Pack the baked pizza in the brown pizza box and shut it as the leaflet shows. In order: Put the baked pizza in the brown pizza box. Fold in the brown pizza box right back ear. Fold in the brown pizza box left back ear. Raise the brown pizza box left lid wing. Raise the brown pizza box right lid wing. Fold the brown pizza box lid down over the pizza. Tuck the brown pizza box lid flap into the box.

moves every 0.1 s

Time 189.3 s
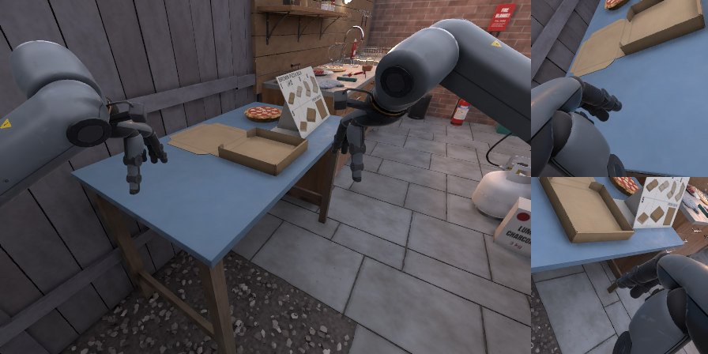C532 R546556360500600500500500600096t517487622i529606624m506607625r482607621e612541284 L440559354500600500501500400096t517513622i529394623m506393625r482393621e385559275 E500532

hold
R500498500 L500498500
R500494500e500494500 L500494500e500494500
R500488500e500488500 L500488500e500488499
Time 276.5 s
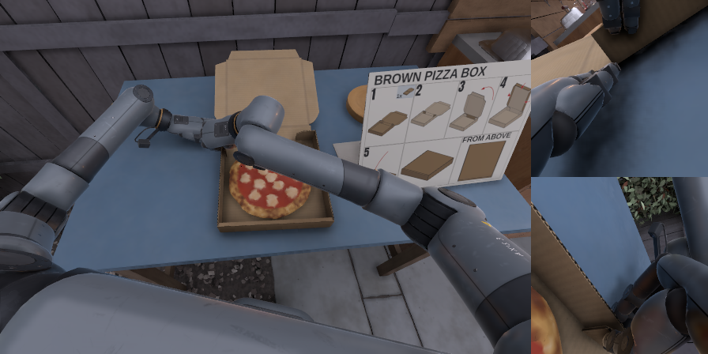C556 R471620360492586550400492497002t516531623i524549624m506550623r486543556e573587289 L452641378526597505405526482025t558397574i533362601m506348603r478356597e402589289 E512556

R500521498 L502487495500500499500i500498497m500497497
R500518498t504526491i499486494m500491495 L501485493500500499500i501494492m500498497
L502485491500501500500i501490489
R500507500500500500500 L502489489i501490490
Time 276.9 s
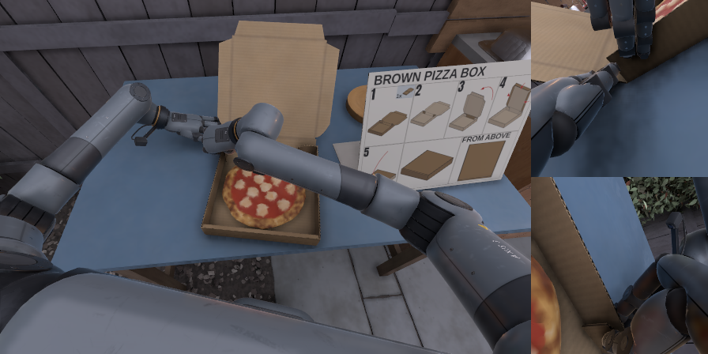C556 R471623359493586550400493498002t517531623i524549625m506549622r486543556e572588289 L452637375523597505405523481024t558397574i532366605m506346600r478356597e399587287 E512556

L503491488500501499500i501490490m500500501
L504493488i501489488m500501501
L504495488i502488486
L503497493i502487486
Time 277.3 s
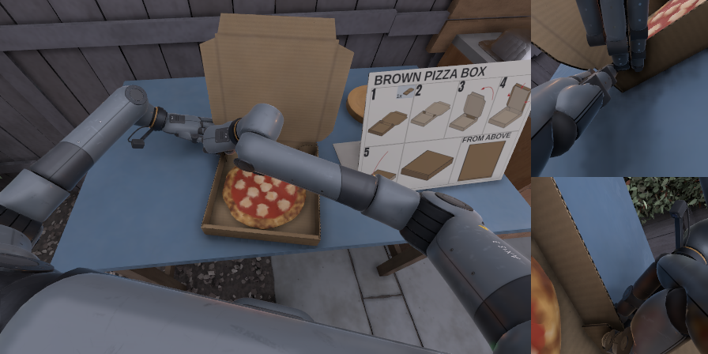C556 R471623359493586550400493498002t517530623i524549625m506549622r486543556e572588288 L452635372523597505405523479025t554395574i533361600m506347601r478356597e396586283 E512556

Rt502526490i499484493m500494496 L501497498500503499500i501490488
L499496503i501491489
L495494505500501501500t505502500i501493490
L491487505500499501500i501494491
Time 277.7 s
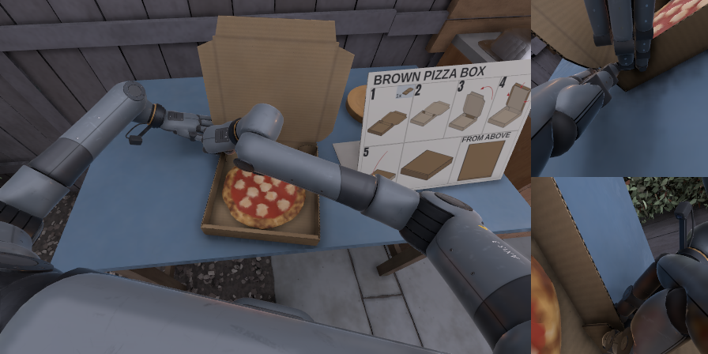C556 R471623359493586550400493498002t517531623i524549625m506549622r486543556e572588288 L451633373521598504405522479030t558397574i534354592m506347601r478356597e396586284 E512556

L488481503500498501500t501500500
L486476501500498501500i500498497e489486497
L486472501500498500500i500497496e489484498
L489465503500498500500i500499498
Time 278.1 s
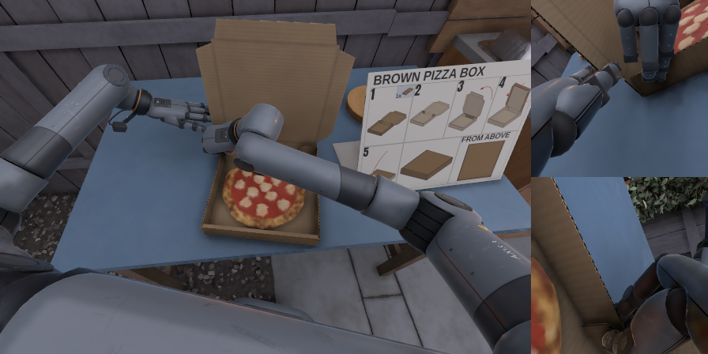C556 R471623359493586550400493498002t517531623i524549625m506549622r486543556e572588289 L445621374520598505405521476032t559397574i534350586m506347601r478356597e392580284 E512556

L492459505i500500501
L495454507500499501500i500501502
L498451507499499501500i500502502
L499449507499499501500i500502502
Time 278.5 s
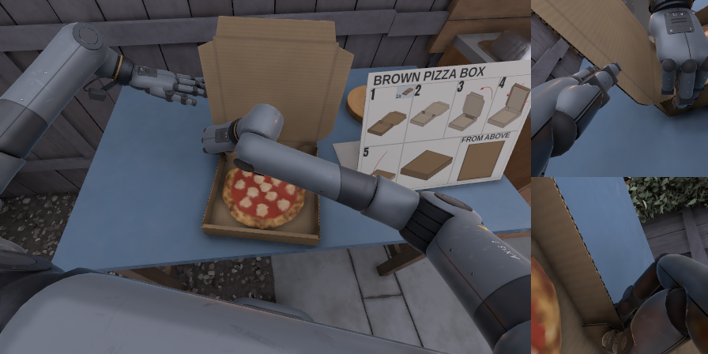C556 R471623359493586550400493498002t517531623i524549625m506549622r486543556e572588289 L443600376518598505405519473030t559397574i534353591m506347601r478356597e389573286 E512556

Rt501525491 L498448507500499501500i500502503
L498449507499499501500i500503504
L499453507499499501500i499504505e501478513
L499471505i500502503
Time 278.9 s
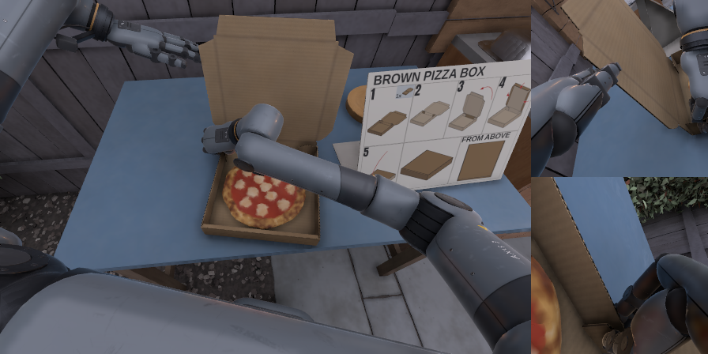C556 R471623359493586550400493498002t516531623i524549625m506549622r486543556e572588289 L443578379516599505406517472028t559397574i533357596m506347601r478356597e389563291 E512556

Li500502502
hold
hold
hold
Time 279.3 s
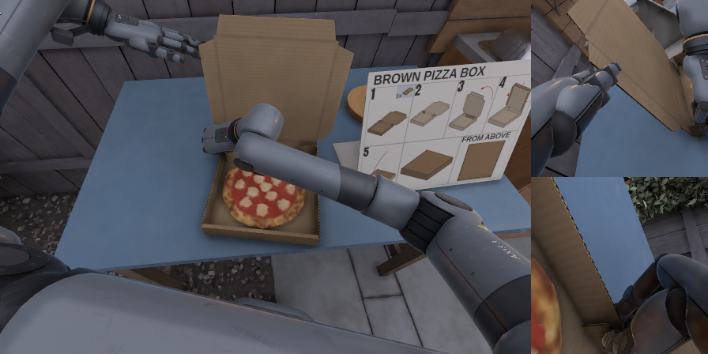C556 R471623359493586550400493498002t516531623i524549625m506549622r486543556e572588289 L443577379517598505406517472027t559397574i533358597m506347601r478356597e389562292 E512556

hold
L500502502
L500503503
L499502503
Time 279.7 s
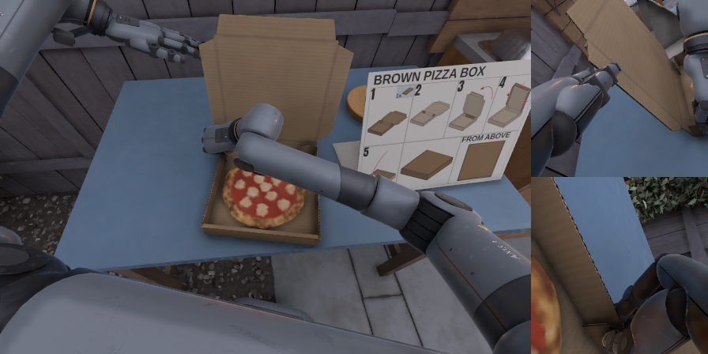C556 R471623359493586550400493498002t516531623i524549625m506549622r486543556e572588289 L443578379517598505406517472027t559397574i533358597m506347601r478356597e390562292 E512556

hold
hold
R500508502t500522493i499485494m500494497
Rt500510497i499493497m500497498
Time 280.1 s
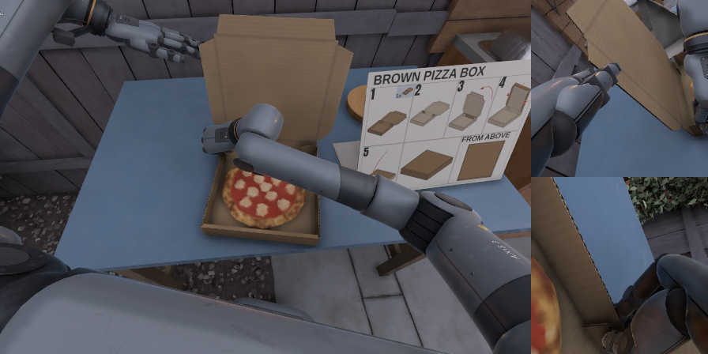C556 R471623360493586550400493498002t516531623i524549625m506549622r486543556e572588289 L443578379517598505406517472027t559397574i533358597m506347601r478356597e390562293 E512556

Rt500499500i500501500m500501500
hold
Rt500499500i500502501m500502500
Rt501499500i500502501m500502500
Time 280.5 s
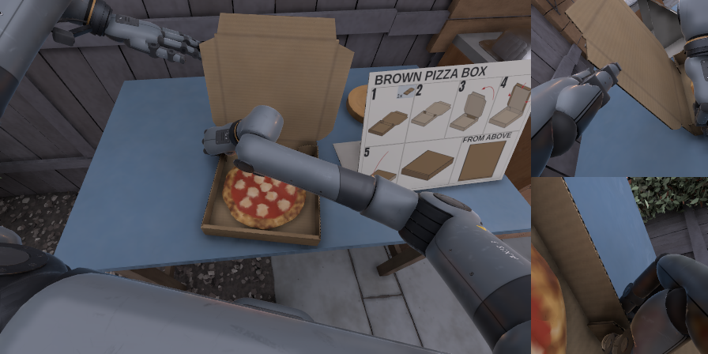C556 R471625359493586550400493498007t516528623i524552625m506551622r486543556e572588288 L443578379517598505406517472027t559397574i533358597m506347601r478356597e390562292 E512556

Rt501497499i500504500m500504500
Rt501491500i501512500m500514501r500498504 Li500499500
Rt501484500i502520499m500516501r500497506
Rt501481501i502520500m500517502r500498508 Li500499498
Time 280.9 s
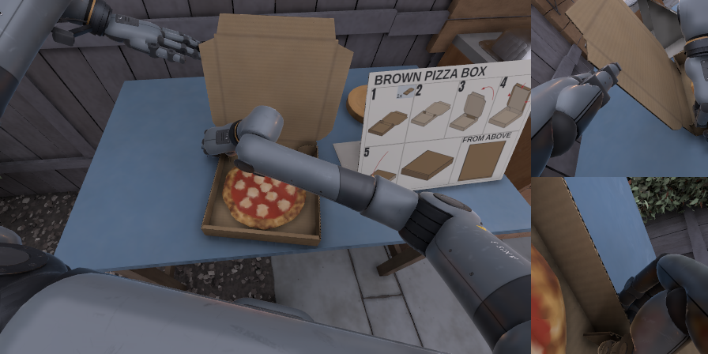C556 R471625359493586550400493498031t517517623i525565625m506565623r487540561e572589288 L443578379517598505406517472028t559397574i533357597m506347601r478356597e390562292 E512556

Rt500488500i501513499m500513501
Rt500498500i501506499m500508501r500500504
Rt500503500r500500503
hold
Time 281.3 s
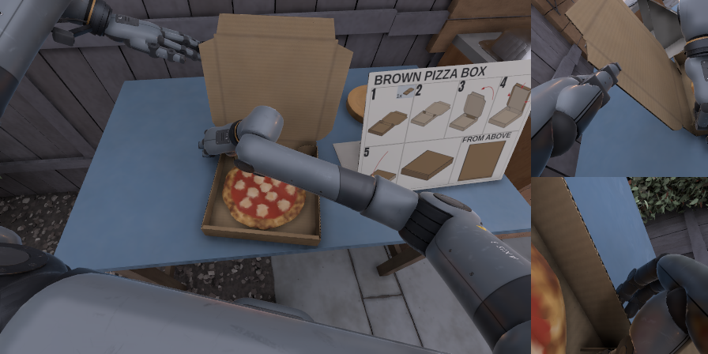C556 R471625359493586550400493498047t517511623i526575624m506575624r487540566e572589288 L443578379517598505406517472027t559397574i533359599m506347601r478356597e390562292 E512556

Rt500503501 Li500497496
Li500497495
hold
Rt499502500 Li500497495
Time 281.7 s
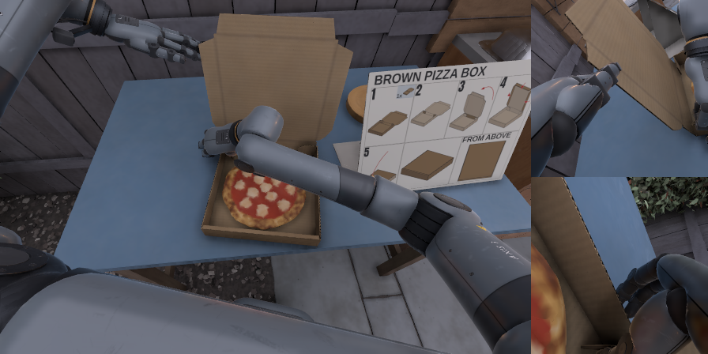C556 R471625359493586550400493498046t517513624i526575624m506575625r487540567e572589288 L443578379517598505406517472027t559397574i533359599m506347601r478356597e390562292 E512556

R500499500 Li500497494
R501490500500503500500
R503478500500507500500t500501500 Li500497494
R504471500500509500500t501500500 Li500499496
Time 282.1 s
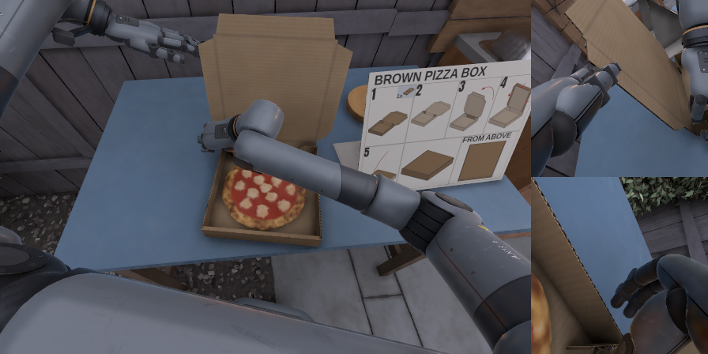C556 R472619360496586550400493504045t516514624i526575624m506575625r487540567e572588288 L443578379517598505406517472028t559397574i534356593m506347601r478356597e390562292 E512556

R504470500500509500500
R509470498500507500500 Li500500498
R515471494501503500500t500502500 Li500499499
R524473489501499500500t500503500 Li500499500
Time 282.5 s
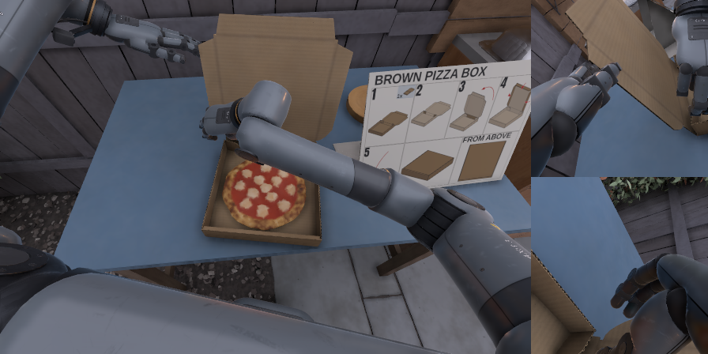C556 R478606358499586551401492512044t517514624i526575624m506575625r487540567e575586289 L443578379517598505406517472028t559397574i534356592m506347601r478356597e390562292 E512556

R532474484501496501500t500504500
R536474483502494501500t500504500 Li500500501
R537474482502493500500 Li500500502
R526482487501495500500
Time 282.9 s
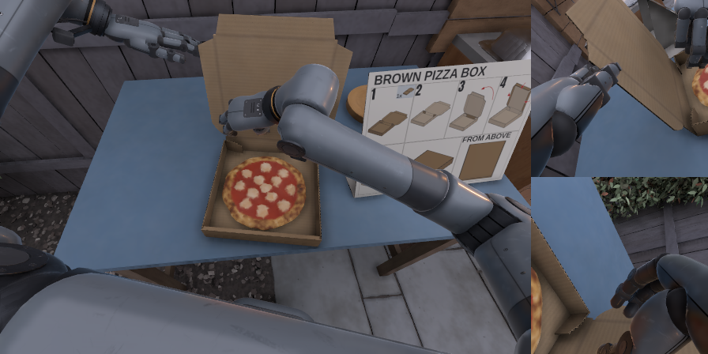C556 R492594350494584554400491503040t517518624i526575624m506575625r487540567e590583284 L443578379517598505406517472029t559397574i534356593m506347601r478356597e390562292 E512556

R510494495 Li500501502
hold
R499500501 Lt499500500i500501502
Li500501502
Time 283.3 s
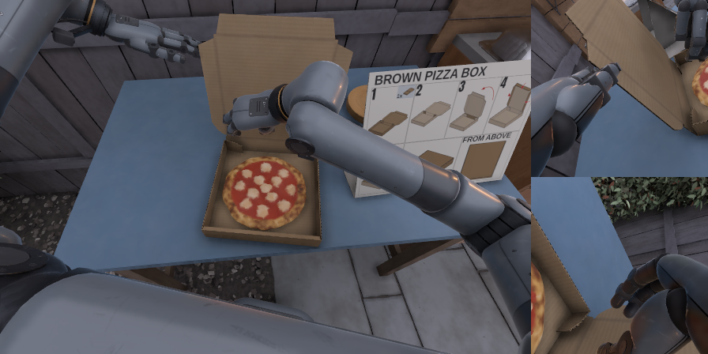C556 R494594350494584553400491503040t517518624i526575624m506575625r487540567e593583283 L443578379517598505406517472028t558397574i533356595m506347601r478356597e390562292 E512556

hold
hold
R501501500 Li500501501
hold
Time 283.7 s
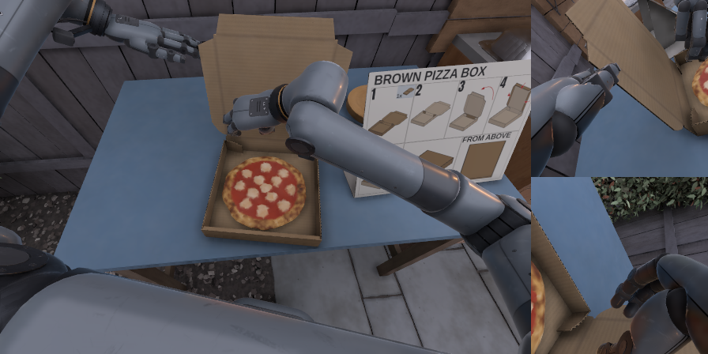C556 R494594350494584553400491503040t517518624i526575624m506575625r487540567e593583283 L443578379517598505406517472028t558397574i533358597m506347601r478356597e390562292 E512556

hold
hold
R500499499
R500497499e500496500 L500501500e500499499
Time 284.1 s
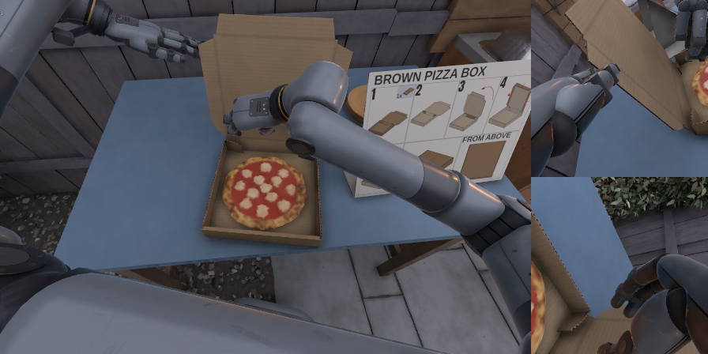C556 R494594350494585553400491503040t517518624i526575624m506575625r487540567e593583283 L443578379517598505406517472027t558397574i533358597m506347601r478356597e390562292 E512556

R500494500e500493500 Le500497498
R500492500e500492500 Le500495498
R500490500e500490500 Li500499500e499494498
R500487500e500488500 Le500493497
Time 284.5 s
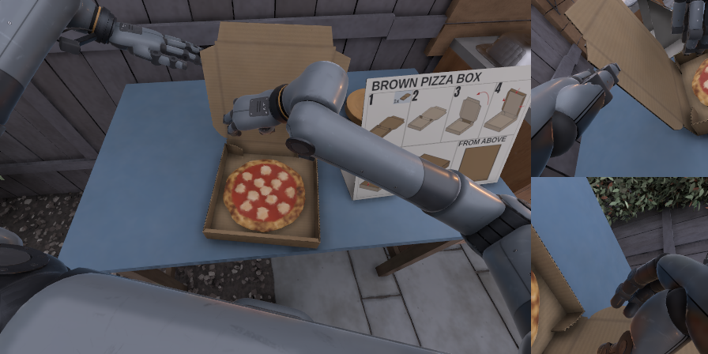C556 R494594350494584553400491503040t517518624i526575624m506575625r487540567e593583283 L443583379517598505406517472028t558397574i533357597m506347601r478356597e390564291 E512556

R500485500e500485500 Le500491497
R500484499e500484500 L501500499i500499499e500490496
R500483499e500482500 Le500489496
R500481500e500481500 Li500500499e500488496
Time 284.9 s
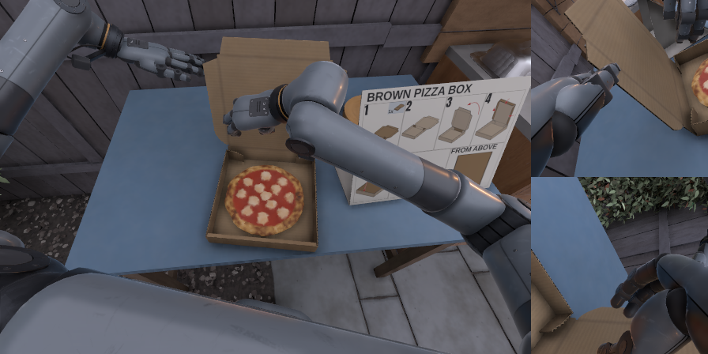C556 R494594350494584553400491503040t517518624i526575624m506575625r487540567e593584283 L443590379517598505406517472028t558397574i533357596m506347601r478356597e390568290 E512556

R500480500e500480500 Li500500499e501488497
R500479499e500480500 Li500500499e501488497
R501478499e500480500 Le501487497
R501478500e500479500 Li500500501e501488497
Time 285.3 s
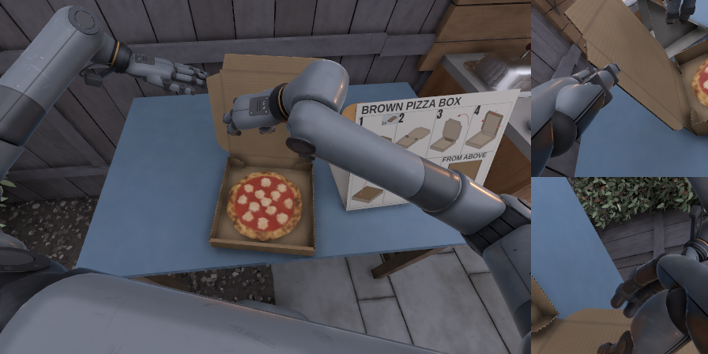C556 R494593350494584553400491503040t517518624i526575624m506575625r487540567e593583283 L443599379517598505406517472028t558397574i533357596m506347601r478356597e390571289 E512556

R500479500e500479500 Li500501501e501488497
R500479500e500479500 Li500500501e501487497
R500480500e500480500 Li500499499e502487497
R500481500e500480500 Li500500499e502487498
